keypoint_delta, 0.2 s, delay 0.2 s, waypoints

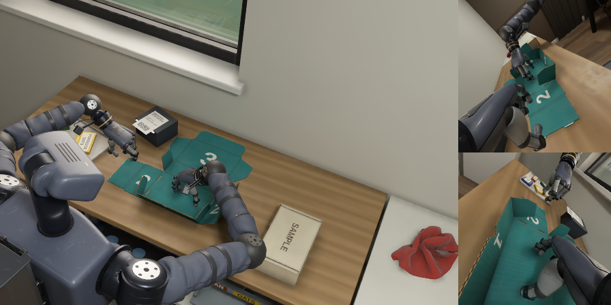R -35 1363 1169, 1 100 1, -72 -1 69, 74, tips 15 1 124, 24 93 125, 6 89 125, -10 40 65, -22 40 58. L -256 1317 1281, 13 99 -5, -90 14 41, 31, tips 16 -16 108, 15 -79 110, 6 -43 74, -10 -40 67, -21 -39 60. Base. Camera 2160, 6 70 71, 100 -8 0

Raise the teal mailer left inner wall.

R502520500498498497504502491t501502501i500498500m500501501r500500500l501500499 L493530511502499500494501504t500499500i501503498m500500501r500500499l500500499 B500500499
